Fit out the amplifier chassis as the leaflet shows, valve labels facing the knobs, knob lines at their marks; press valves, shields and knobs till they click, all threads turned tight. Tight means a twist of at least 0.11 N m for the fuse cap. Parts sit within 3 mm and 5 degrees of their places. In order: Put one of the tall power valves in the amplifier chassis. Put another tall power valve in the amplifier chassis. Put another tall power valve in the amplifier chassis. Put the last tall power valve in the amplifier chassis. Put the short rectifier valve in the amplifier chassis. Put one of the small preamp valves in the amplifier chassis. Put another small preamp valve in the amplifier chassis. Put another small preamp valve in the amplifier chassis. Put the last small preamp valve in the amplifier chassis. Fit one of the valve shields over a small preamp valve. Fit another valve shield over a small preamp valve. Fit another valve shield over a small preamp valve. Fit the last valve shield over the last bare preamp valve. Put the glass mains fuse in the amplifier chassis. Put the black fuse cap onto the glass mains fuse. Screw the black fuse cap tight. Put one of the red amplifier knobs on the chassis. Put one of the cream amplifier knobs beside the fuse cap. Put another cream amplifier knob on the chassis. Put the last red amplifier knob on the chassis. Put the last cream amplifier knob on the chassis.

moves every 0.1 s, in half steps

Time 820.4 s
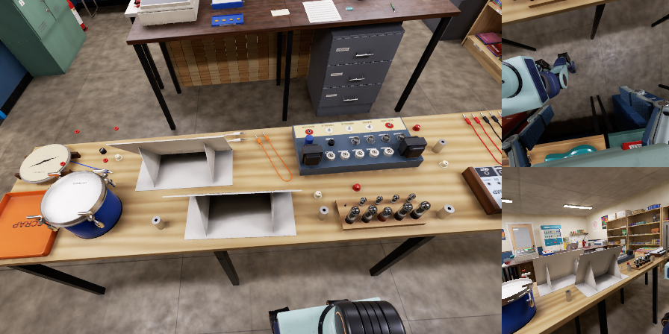C555 R627649242499600500599501513138e557590192

hold
R500504509500502500500
R502508523501506498500
R503518550501520498500
R500526580500536500500
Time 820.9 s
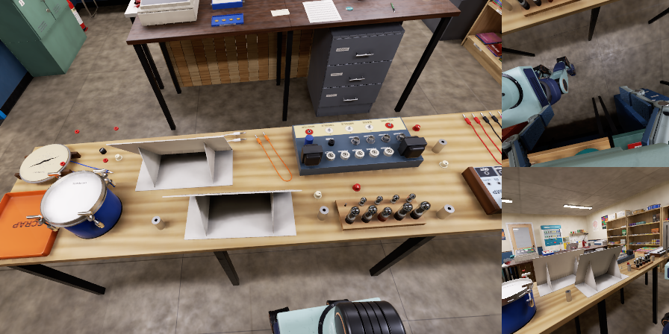C555 R627651250500600500600500502138e557587195

R495536604500554500500
R489540615501566498500
R485540619503576499500
R482540620503580499500
R484540617503582499500e496454624
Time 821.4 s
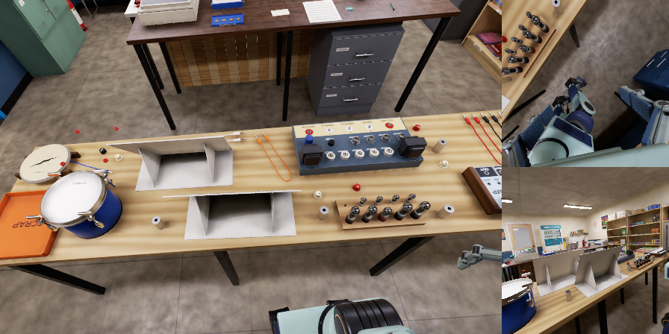C555 R624662281499600499579500439138e559570224

R484540617503582499500
R484540617505580498500
R486540617505582498500
R487540616503582499500
R488540618503582499500
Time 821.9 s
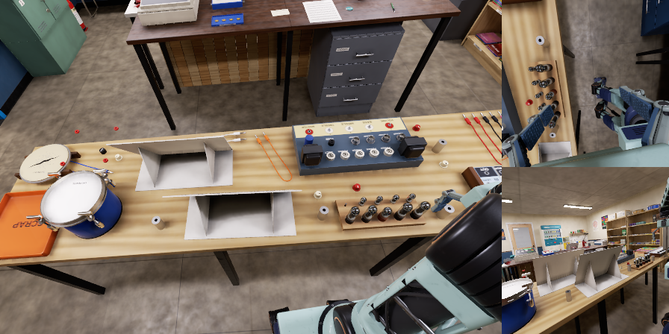C555 R620674311500600498514498401138e554565266

R487540620504582500500
R486538617504582500500
R487540616504582500500
R486540617503582499500
R485540619503580499500
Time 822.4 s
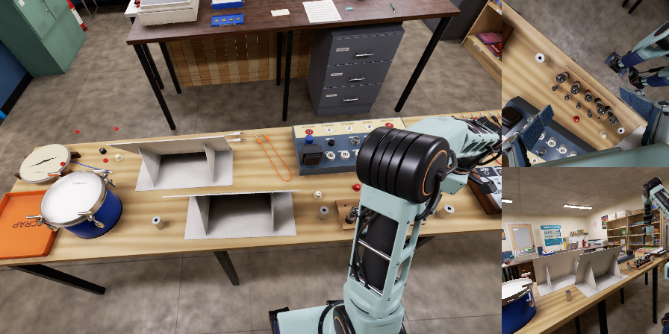C555 R617685343500600498440498420138e547577301

R484540621505578498500e476570597
R483542623505578498500
R484542621504574500500
R484540617504566502500
R486538608504556500500
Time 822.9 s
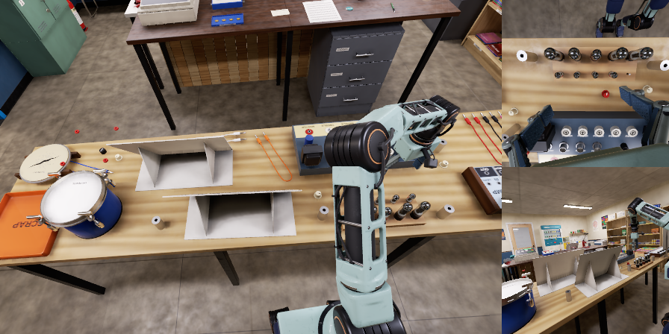C555 R613696374500600499403499476138e543598325

R488530585503542499500
R492518558503528499500
R496508531504514500500
R499502511
R499500502502500501500
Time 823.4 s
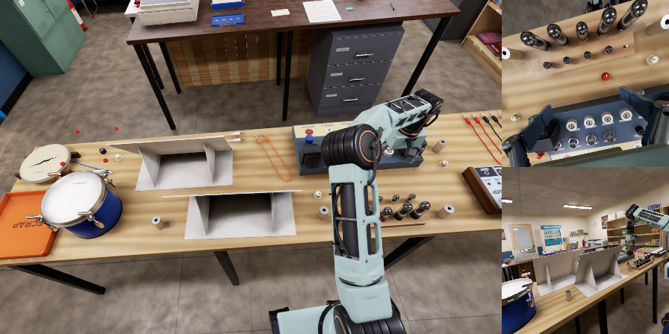C555 R612700385500600500400500494138e544607332

hold
hold
R501498498500500500460
R504498487500504500460
R508498469500506500460
R514496442500510500460e489478486
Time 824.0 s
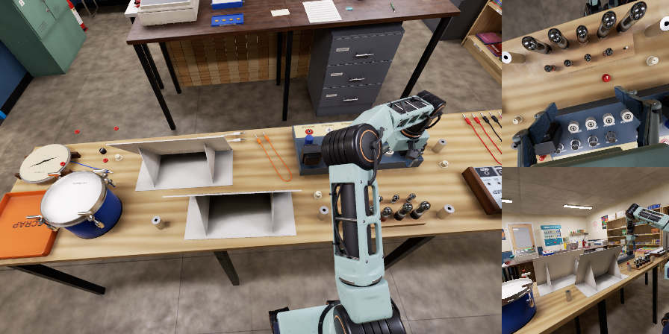C555 R612700382500600500400500496118e544606331

R519494418500516500460e488470479
R523492407500520500460e491464473
R524494403500520500460e495466473
R523500407500520500470
R520508412497520501500
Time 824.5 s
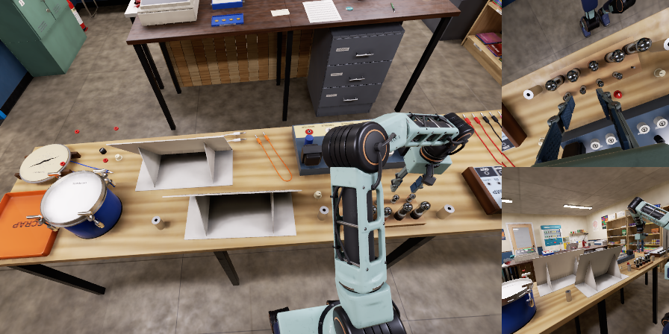C555 R618698357500600501401500514045e542597324

R513512435497514501500
R508510460498508499500
R504506482
hold
R500502500
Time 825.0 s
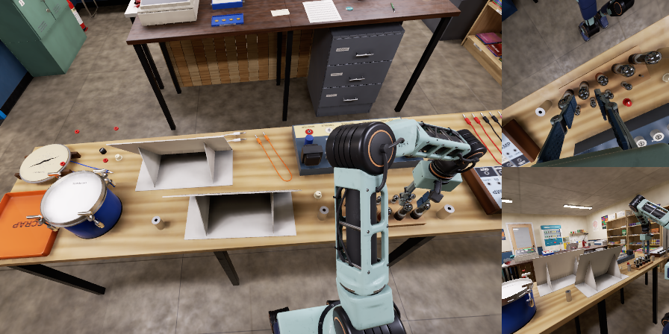C555 R620700347500600500402500521044e543595322

hold
hold
hold
R502512501
R502526501
R504544500
